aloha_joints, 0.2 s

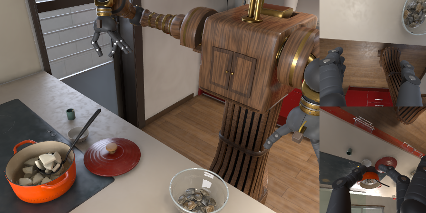R joints 30 88 116 -75 102 91, 429 -436 288, 21 17 -96, -50 87 4, 26, tips 0 -23 145, 23 103 129, 0 21 147, -23 103 129. L joints -9 142 120 -45 59 -70, 438 368 226, 0 0 -100, 0 -100 0, 126, tips 0 76 145, 23 -74 147, 0 -74 147, -23 -74 147. Torso joints 684. Camera 1069 487 718, -61 -58 -53, -69 72 0
[-0.156, 2.486, 2.089, -0.784, 1.022, -1.213, 1.00, 0.000, 0.076, 0.145, 0.023, -0.074, 0.147, 0.000, -0.074, 0.147, -0.023, -0.074, 0.147, 0.521, 1.545, 2.023, -1.303, 1.781, 1.581, 0.21, 0.000, -0.023, 0.145, 0.023, 0.103, 0.129, 0.000, 0.021, 0.147, -0.023, 0.103, 0.129, 0.684]

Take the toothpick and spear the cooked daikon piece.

[-0.165, 2.493, 2.079, -0.776, 1.020, -1.218, 1.00, 0.000, 0.076, 0.145, 0.023, -0.074, 0.147, 0.000, -0.074, 0.147, -0.023, -0.074, 0.147, 0.559, 1.359, 1.942, -1.475, 1.841, 1.374, 0.21, 0.000, -0.023, 0.145, 0.023, 0.103, 0.129, 0.000, 0.020, 0.146, -0.023, 0.103, 0.129, 0.684]
